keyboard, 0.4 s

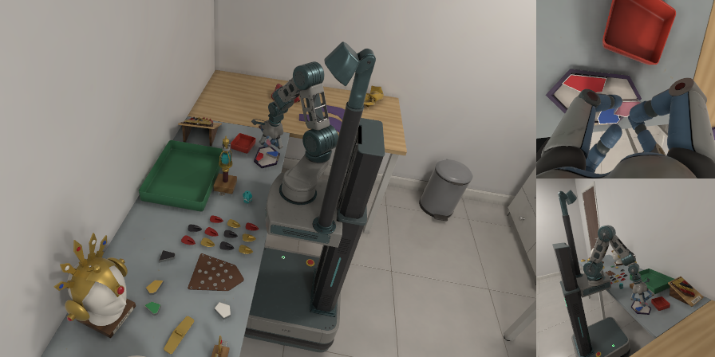R 101 1205 1641, -8 96 27, 76 -11 64, 22, tips 0 -21 157, 21 0 125, 0 20 157, -21 0 125. Base. Camera 2034, 5 66 75, 100 -8 0

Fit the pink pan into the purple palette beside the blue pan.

> d19 f9 s58 k6 e28 j3 x15
